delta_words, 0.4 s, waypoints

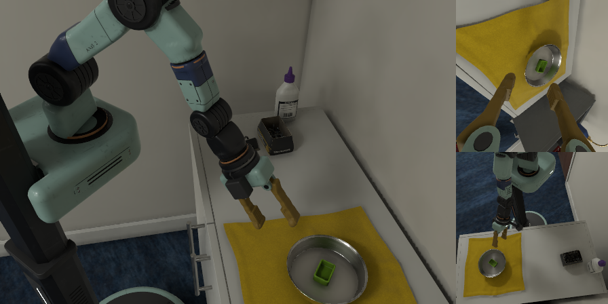R 84 546 448, 50 83 -24, 75 -55 -36, 60. Camera 679, 0 65 76, 100 0 0

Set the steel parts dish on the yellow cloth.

done
